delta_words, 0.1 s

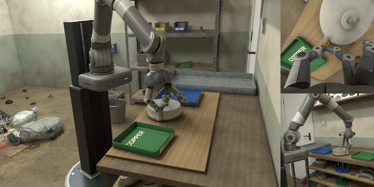R 69 427 1022, 7 100 2, 94 -7 34, 0, tips 0 -15 173, 30 113 166, 0 6 174, -30 113 166. Base. Camera 523, -2 33 94, 100 5 0

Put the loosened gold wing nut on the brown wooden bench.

R up 5t500524488i500492505m500465477r500492505 B500500500
